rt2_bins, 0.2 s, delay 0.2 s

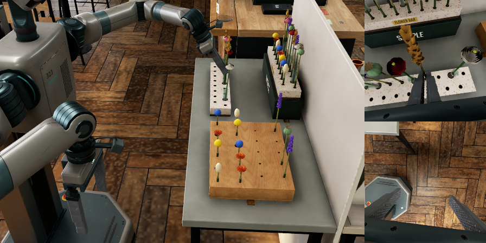R 378 -422 187, 0 0 -100, 0 -100 0, 128. L 640 442 123, 52 5 -85, 9 -100 0, 6. Base. Camera 715 -1048 926, -14 80 -58, 99 16 -1

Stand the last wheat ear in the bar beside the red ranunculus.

0 128 128 128 128 128 128 0 128 128 128 128 128 128 240 128 128 128
